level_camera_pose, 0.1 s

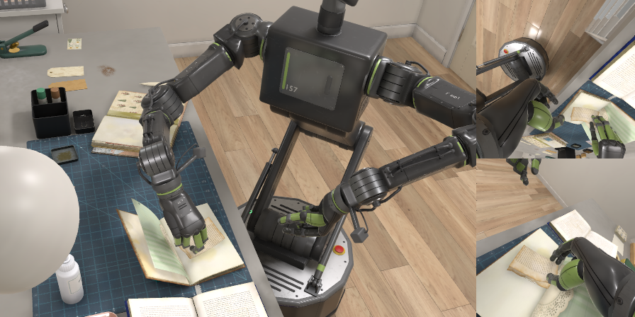R -35 964 815, 1 99 11, 64 8 -77, 26, tips 15 27 125, 24 67 126, 6 68 126, -10 40 66, -21 39 60. L 182 900 814, -93 35 13, -37 -91 -20, 14, tips 15 -27 124, 15 -67 125, 7 -43 74, -10 -40 66, -22 -39 59. Camera 1024, 5 65 75, 100 -8 0
R491741454501599511564508423026t500500500i500500500m500500500r500500500l500500500 L545725454407535513463409480014t500500500i500500500m500500500r500500500l500500500

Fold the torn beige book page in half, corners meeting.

R491743454500599510566508425031t500497500i500502500m500502500 L545725454407535513463409480013t500501500
